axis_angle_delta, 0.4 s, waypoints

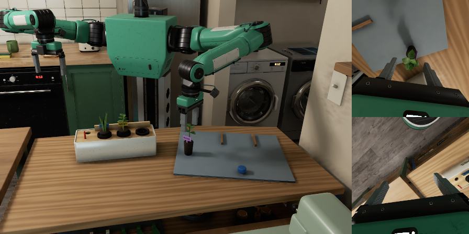R 525 -226 271, 0 0 -100, 0 100 0, 110. L 572 381 132, 0 0 -100, 94 -34 0, 64. Base. Camera 1609 607 643, -88 -24 -41, -27 96 2

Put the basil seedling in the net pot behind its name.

right position: 0.1 0.0 0.0; rotation: 0.88 0.47 -0.02 0.1
left position: 0.1 0.0 -6.6; rotation: 1.00 -0.01 0.00 0.7
base: 0.0 0.0 0.0
